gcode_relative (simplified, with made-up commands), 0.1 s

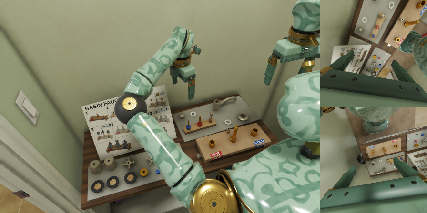R 332 -109 1277, 0 0 -100, 0 100 0, 110. L 513 173 1168, 0 -1 -100, -96 -27 0, 110. Base. Camera -79 346 1675, 71 -9 -70, -22 -97 -10

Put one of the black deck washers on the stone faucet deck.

M100 (base) 5.2 -8.1 0.1
